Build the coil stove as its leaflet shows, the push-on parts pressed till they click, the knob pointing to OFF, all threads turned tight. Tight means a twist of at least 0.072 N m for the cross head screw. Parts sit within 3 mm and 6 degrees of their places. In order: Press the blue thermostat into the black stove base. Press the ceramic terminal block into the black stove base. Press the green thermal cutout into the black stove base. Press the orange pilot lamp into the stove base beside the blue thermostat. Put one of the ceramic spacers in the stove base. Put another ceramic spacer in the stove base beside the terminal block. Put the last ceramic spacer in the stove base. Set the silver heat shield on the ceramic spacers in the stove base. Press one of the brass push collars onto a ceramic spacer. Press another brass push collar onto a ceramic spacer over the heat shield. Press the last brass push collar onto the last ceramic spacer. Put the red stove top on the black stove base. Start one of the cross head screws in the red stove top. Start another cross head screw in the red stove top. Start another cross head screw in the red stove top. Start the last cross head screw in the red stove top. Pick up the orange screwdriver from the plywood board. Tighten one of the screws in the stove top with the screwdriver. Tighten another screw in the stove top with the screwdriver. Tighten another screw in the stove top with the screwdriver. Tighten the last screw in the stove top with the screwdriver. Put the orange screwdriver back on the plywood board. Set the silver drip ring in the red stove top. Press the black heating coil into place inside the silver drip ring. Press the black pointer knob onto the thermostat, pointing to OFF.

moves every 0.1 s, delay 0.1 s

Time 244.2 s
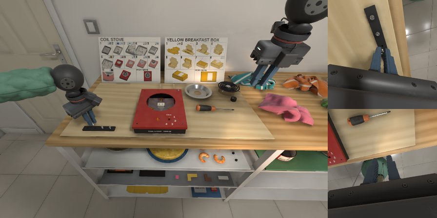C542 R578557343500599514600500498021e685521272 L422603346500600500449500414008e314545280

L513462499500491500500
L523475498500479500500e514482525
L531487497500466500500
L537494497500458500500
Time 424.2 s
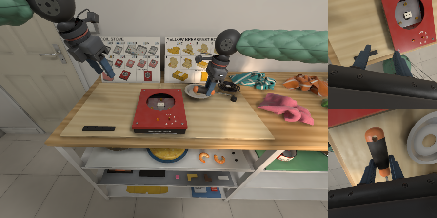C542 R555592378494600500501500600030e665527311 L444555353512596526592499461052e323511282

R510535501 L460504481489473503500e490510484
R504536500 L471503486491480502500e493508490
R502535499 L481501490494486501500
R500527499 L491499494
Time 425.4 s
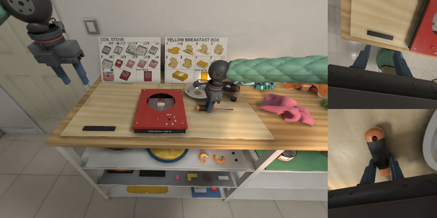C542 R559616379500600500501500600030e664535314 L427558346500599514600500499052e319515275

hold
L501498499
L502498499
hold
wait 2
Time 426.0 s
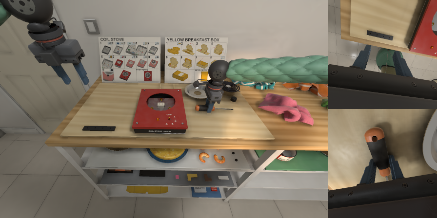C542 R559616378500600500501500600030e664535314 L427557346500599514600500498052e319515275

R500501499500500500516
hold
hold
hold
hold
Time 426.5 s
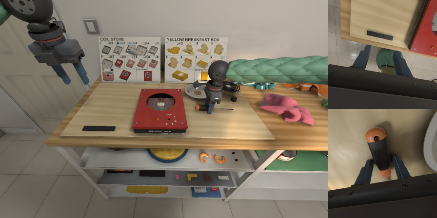C542 R559617378500600500501500600046e664535314 L427557345500599514600500498052e319515274

R501498499
hold
hold
hold
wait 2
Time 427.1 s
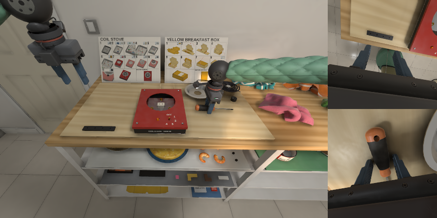C542 R559617378500600500501500600046e664535314 L427557345500599514600500498052e319515275

R501499499
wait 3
R501491499
R501482499
R501470499
R501463499e497485499
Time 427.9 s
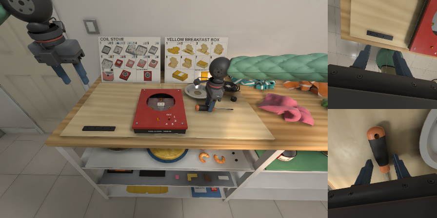C542 R559611378500600500501500600046e665533313 L427557345500599514600500498052e319515274

R500458504500502500500
R499459511500506500485
R497469521500518500500
R496479531500531500467e481488518
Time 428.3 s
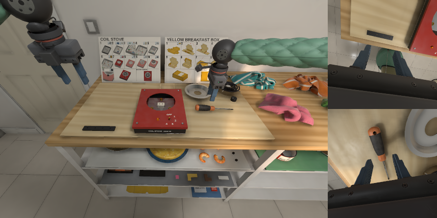C542 R558595383500600500513500599038e663526313 L427557346500599514600500498052e319515275

R494486543500541500500e475488524
R493488551501546500492e470489528
R493490551501546500500e468492529
R494490547500542500500e469494527
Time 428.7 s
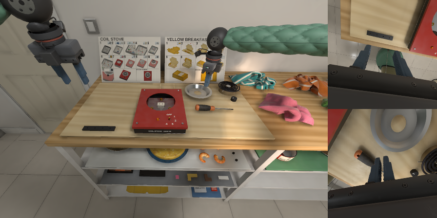C542 R555590403500600500569500572007e652521322 L427557345500599514600500499052e319515274

R496491538500534500500e473496523
R497492531501528500500e476497520
R498495520501519500500
R499496513501513500500
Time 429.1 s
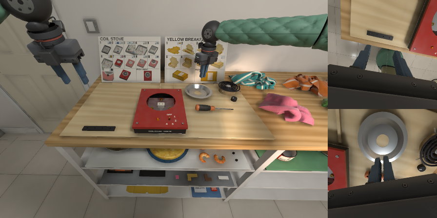C542 R553587417500600499592500538007e644518329 L428557345500599514600500498052e319515274

R501498506501507500500
hold
R501499499
hold
R501500499
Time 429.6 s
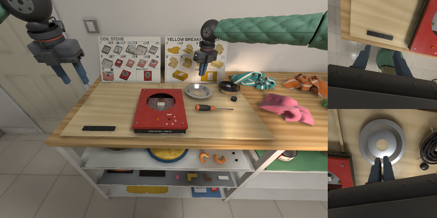C542 R553587418500600500595500533007e643518329 L428557345500599514600500498052e319515274

R501507499
R501517499
R501527499e494512509
R501533498
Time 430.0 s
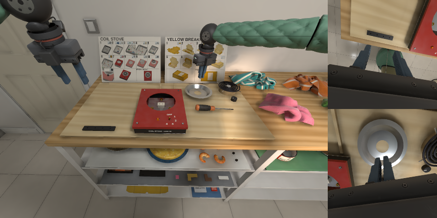C542 R553594419500600500594500533007e643521330 L428557345500599514600500498052e319515274

R500536498
R501537498
R501533499e495518509
R501531498e494516509
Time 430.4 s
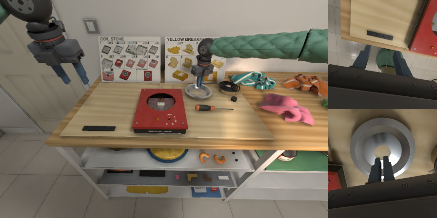C542 R553610418500600500594500533007e643528332 L428557345500599514600500498052e319515274

R500523499e494513508
R501517498500500500520
R501507499
hold
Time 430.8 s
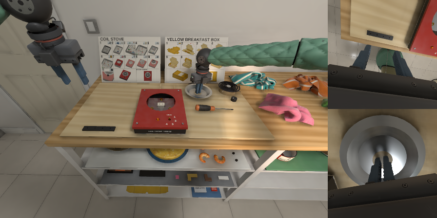C542 R553617418500600500595500533019e643531333 L427557345500599514600500498052e319515274

hold
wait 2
R501492499
R501483499
R500469499
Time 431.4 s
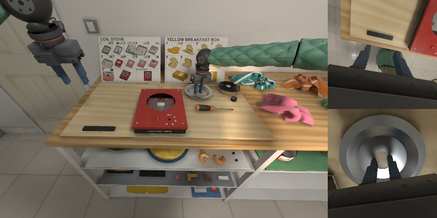C542 R553616418500600500594500533024e643530333 L427557345500599514600500498052e319515274

R499459498e496485499
R493457493500501500500e493482500
R483461486500502500500e490484503
R469476477500504500500e486488507
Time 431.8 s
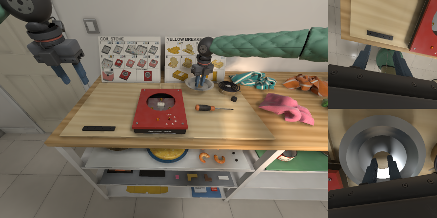C542 R551600417500600500595500532024e643522331 L427557345500599514600500499052e319515274

R457488470500506500500e481490511
R452498465500507500500e477492514
R450498465500507501500e476494515
R449498463500507501500e473494516
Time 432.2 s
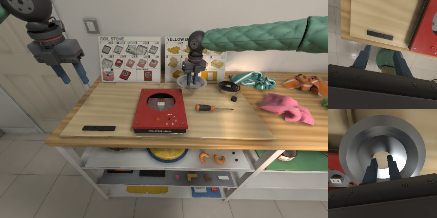C542 R533596404501600500597499524024e635517335 L427557345500599514600500499052e319515274

R450498463499506500500e470494517
R451498464499506500500e467494518
R451499464500507501500e467494517
R456500468500507501500e467495516
